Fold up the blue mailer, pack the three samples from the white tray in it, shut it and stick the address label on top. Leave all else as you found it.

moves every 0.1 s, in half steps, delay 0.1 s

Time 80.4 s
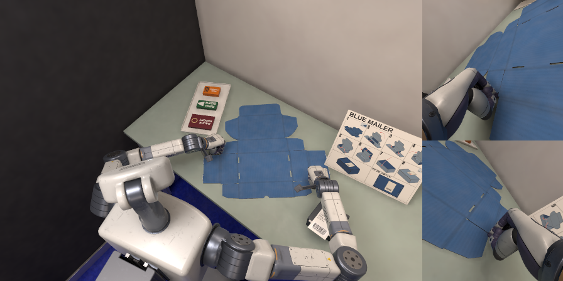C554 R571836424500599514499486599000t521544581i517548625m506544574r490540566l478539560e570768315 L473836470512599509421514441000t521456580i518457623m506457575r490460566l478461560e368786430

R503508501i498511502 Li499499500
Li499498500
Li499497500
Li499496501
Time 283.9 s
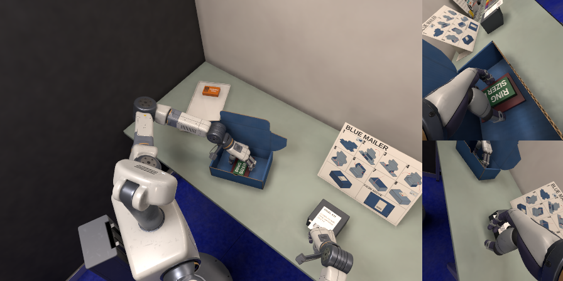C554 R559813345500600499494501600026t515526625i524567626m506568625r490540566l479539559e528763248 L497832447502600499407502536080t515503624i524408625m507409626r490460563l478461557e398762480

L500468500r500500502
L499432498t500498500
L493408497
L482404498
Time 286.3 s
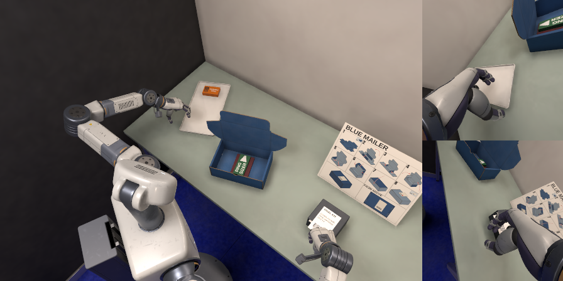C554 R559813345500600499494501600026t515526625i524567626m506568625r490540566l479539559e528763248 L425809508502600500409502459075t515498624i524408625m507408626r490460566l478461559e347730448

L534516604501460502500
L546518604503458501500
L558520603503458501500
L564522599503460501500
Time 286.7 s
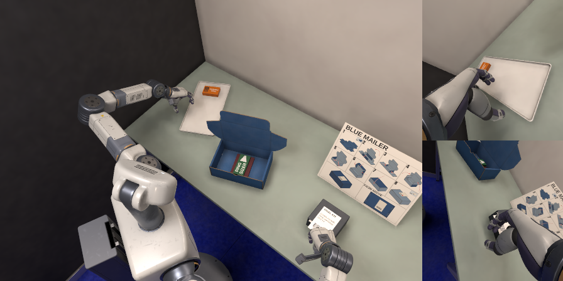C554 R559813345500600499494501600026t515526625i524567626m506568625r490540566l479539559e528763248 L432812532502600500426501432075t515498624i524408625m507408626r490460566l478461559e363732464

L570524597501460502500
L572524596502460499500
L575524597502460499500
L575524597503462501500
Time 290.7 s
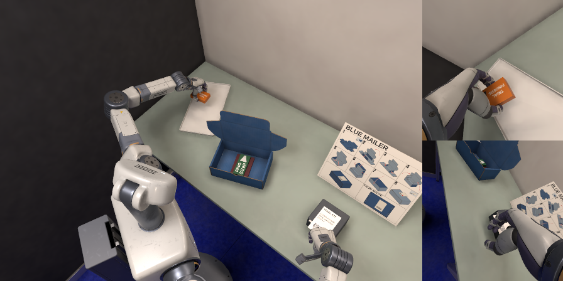C554 R559813345500600500494500600026t515526625i524567626m506568625r490540566l479539559e528763248 L447814540501600503441503419049t515487624i523422626m506422625r490459557l478459552e371739471

L450492390497536499500
L451492388497538499500t500481497r500499499
L453490387497540499500
L459486389498538501500
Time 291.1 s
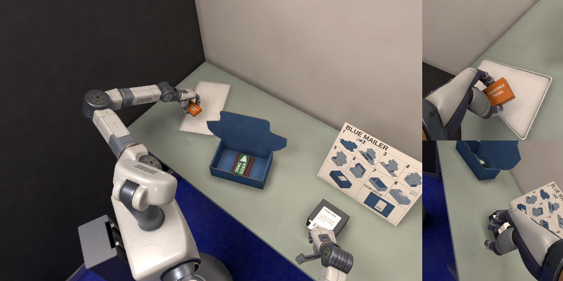C554 R559813345500600500494500600026t515526625i524567626m506568625r490540566l479539559e528763248 L437812518501600502422502437049t515486624i523422626m506422625r490457556l478459551e359726459

L463486388498538501500
L469482386497540499500
L476480387499542498500
L491472387499542498500
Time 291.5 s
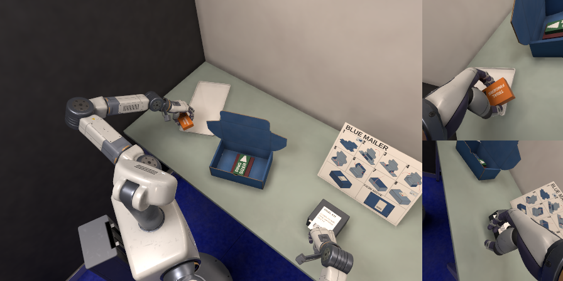C554 R559813345500600500494500600026t515526625i524567626m506568625r490540566l479539559e528763248 L431808496502600501408502460049t514486624i523422626m506422625r490457556l478459551e347724445

L509466389498542501500
L532464396498542501500
L555464405498540501500
L575472418497536499500
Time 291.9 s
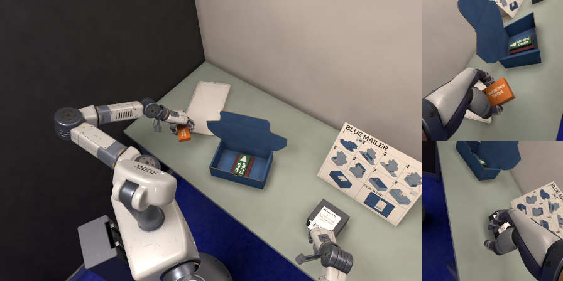C554 R559813345500600500494500600026t515526625i524567626m506568625r490540566l479539559e528763248 L435801475501600501401502486049t514486624i523422626m506422625r490457556l478459551e342725439

L591484427497534499500t502482497
L600498437499530498500
L606506443500528500500
L608514449500526500500
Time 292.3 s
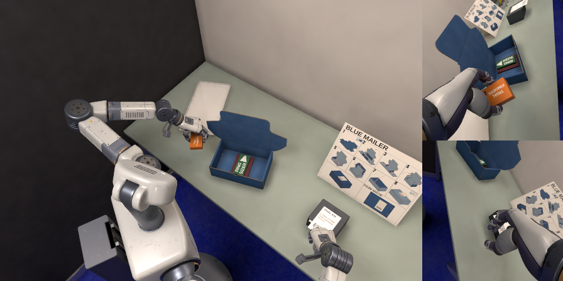C554 R559813345500600499494501600026t515526625i524567626m506568625r490540566l479539559e528763248 L452800463502600500400502506049t515486624i523422626m506422625r490457556l478459551e349726449

L609518455499522498500
L611522459499520498500
L611524461500520500500
L610526464500520500500
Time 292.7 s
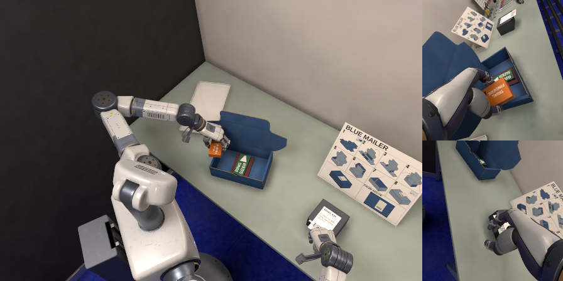C554 R559813345500600499493501600026t515526625i524567626m506568625r490540566l479539559e528763248 L476804453501600500403501523049t515486624i523422626m506422625r490457556l478459551e373742472

L609528462499520498500
L592540469501516497500
L568560480502512499500
L538576492502506499500
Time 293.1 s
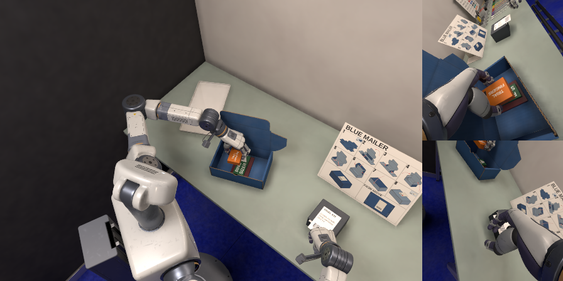C554 R559813345500600499494501600026t515526625i524567626m506568625r490540566l479539559e528763248 L495812447501600499406502534049t515486624i523422626m506422625r490457556l478459551e393759479

L516580499
L502568503
L499552503e507506500
L498532501e504504499
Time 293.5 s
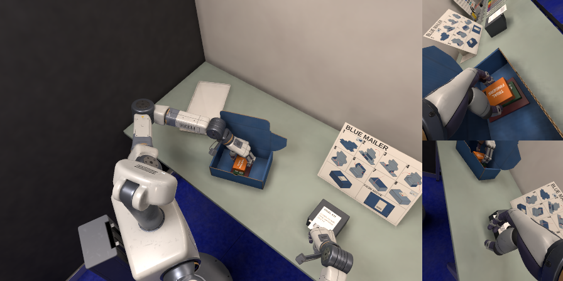C554 R559813346500600499493501600026t515526625i524567626m506568625r490540566l479539559e528763248 L497827447502600499406502535049t515486624i523422626m506422625r490457556l478459551e397764479

L500512500e503498501
hold
hold
hold
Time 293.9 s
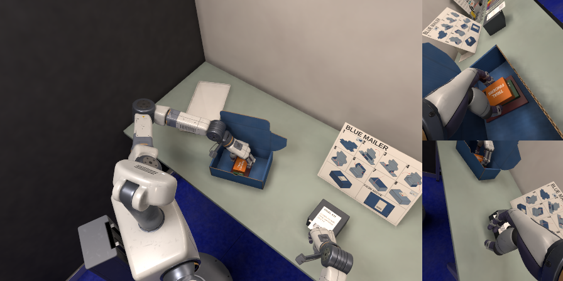C554 R559813345500600500494501600026t515526625i524567626m506568625r490540566l479539559e528763248 L497828447502600500406502535051t515488624i524422625m506421625r490457556l478459551e397764479

Lt501491499i500505499m500504499
Lt499500500i500501500m500501500
Lt500502500i500498500m500498500
Lt500504500i500496500m500496500
Lt500507500i500490500m500491500r500501502l500501501
Lr500501504l501503503
Lt500503500i500495500l501502505
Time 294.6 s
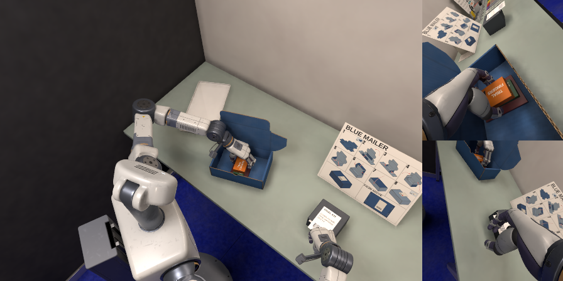C554 R559813345500600499494501600026t515526625i524567626m506568625r490540566l479539559e528763248 L497828447502600500406502535066t515494624i524413626m506413625r490458558l478460552e397764479

Lm500499500r500501506l500501503
Ll500500502
Li500501500r500501505l500500502
L500484500r500500502
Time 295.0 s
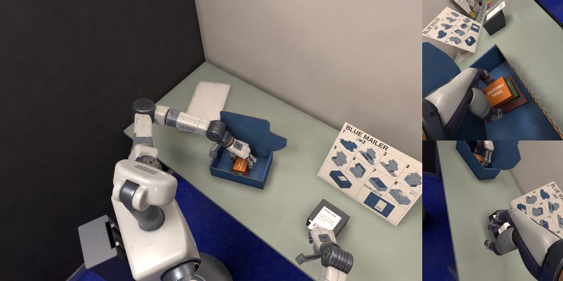C554 R559813345500600499494501600026t515526625i524567626m506568625r490540566l479539559e528763248 L497828447502600500406502535068t515495624i524412626m506412625r490459564l478461556e397764479

L499456498r500500502l501500502
L501430497
L498416494l500500502
L498430497
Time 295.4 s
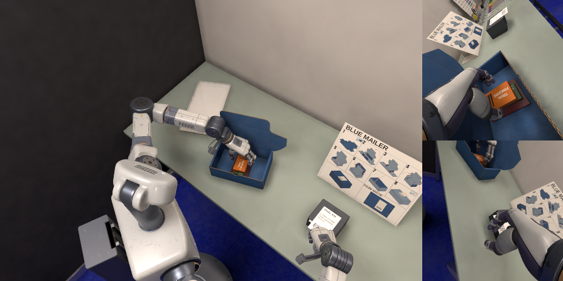C554 R559813345500600499494501600026t515526625i524567626m506568625r490540566l479539559e528763248 L497816447502600500406502535067t515495624i524413626m506412625r490459566l479461558e395760479

L499462498
hold
hold
hold
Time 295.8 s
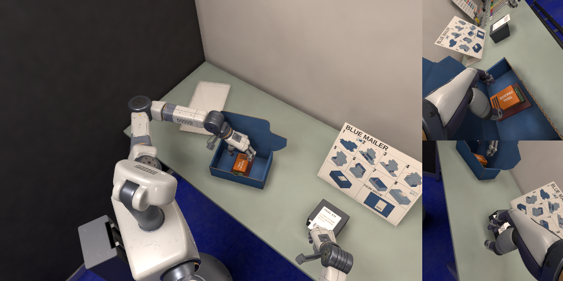C554 R559813345500600499494501600026t515526625i524567626m506568625r490540566l479539559e528763248 L497812446502600500406502535067t515495624i524413626m506412625r490459566l478461559e395759479

R503478527498516501500t500502500i500498500m500499500 L493494493488492500500t500493500i500505500m500506500
R507458551498532501500i500499500m500498500 L486488485478482500500t500487500i500511500m500512500
R507444569498542501500 L482484483473476499500t500488500i500511500m500512500
R507446569498544501500 L481484481473476499500t500489500i500511500m500512500
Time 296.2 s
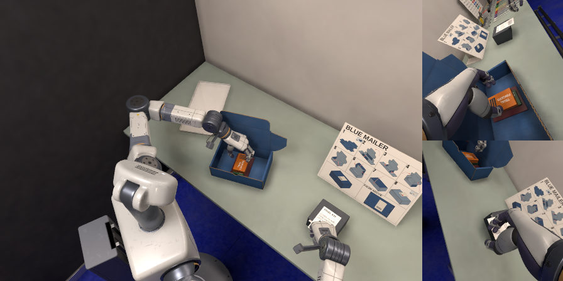C554 R560808352499600499507501600023t515528625i524566626m506566625r490540566l479539559e530762251 L495810444502600491404505527050t515486624i524420626m506421625r490459566l478461559e393758479

R509446568498542501500 L484484482473476499500t500491500i500508500m500507500
R509446566497542502500 L484486482474478500500t500492500i500506500m500505500
R509444568497542502500 L488490489481484500500t500498500i500505500m500504500
R508446567496542501500 Lt500501500i500502500m500501500
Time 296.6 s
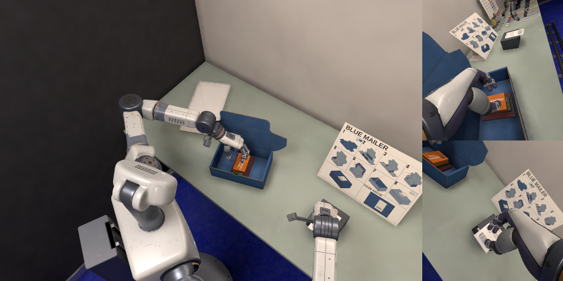C554 R562795367497600497539504592022t515528625i524566626m506566625r490540566l479539559e538756266 L492807440506596473401509510029t515475624i524431626m506431625r490459566l478461559e386753477

R509446568497542499500e524460577 L500500500t501496499i500504499m500503499r500500499
R509446568498542501500 Lt500498500i500501500m500501500r499500500
R508446567498544501500 Lt501495499i500503499m500503499r500500499
R508446567497544502500 Lt501490498i499505499m500506499r500500497l501499498
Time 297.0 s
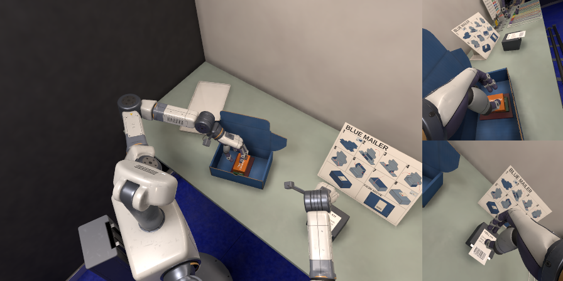C554 R563785380495600496564506577022t515528625i524566626m506566625r490540566l479539559e542749281 L492807440506596472401509509024t515473624i524434625m506433625r490459566l478461559e386753477

R508446567497542502500 Lt500501500i500499500m500499500r500501500l501500500
R508446567498542501500 Lr500500501l500500501
R508446567497542499500 Lr500500502
R507448562497540499500
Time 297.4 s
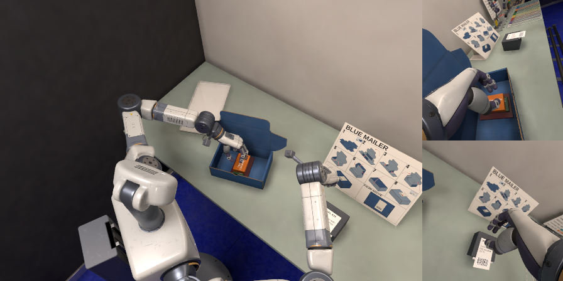C554 R565774393493600496583508555022t515528625i524566626m506566625r490540566l479539559e542741300 L492807440506596472401509509025t515473624i524433625m506433625r490460566l479461560e386754477

R503466541497526499500
R502486518
hold
R502500496
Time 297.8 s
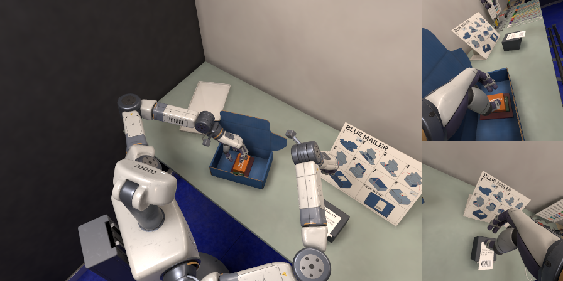C554 R565769399492600496589509544022t515528625i524566626m506566625r490540566l479539559e541737308 L492807440506596472401509509026t515474624i524433625m506432625r490460566l478461560e386754477

hold
R498496501e501490497 L500496500e500494500
R498482501e501478497 L498482501e500480500
R500464500e501462497 L500466500e500462500
